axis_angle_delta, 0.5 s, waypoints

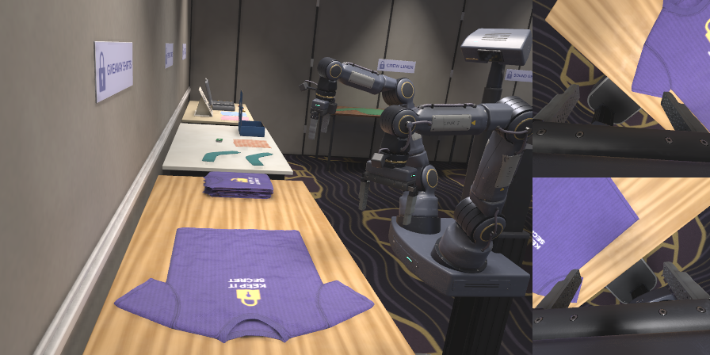R 477 -182 448, 5 -12 -99, -55 -83 7, 110. L 426 360 358, 0 0 -100, 65 -76 0, 110. Base. Camera 855 1325 718, -13 -95 -28, -99 11 8

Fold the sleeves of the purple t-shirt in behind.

right position: 2.5 -16.0 -2.9; rotation: -0.16 -0.13 -0.98 27.0
left position: 7.5 -2.9 -4.9; rotation: 0.01 -0.01 1.00 32.0
base: 0.0 0.0 0.0
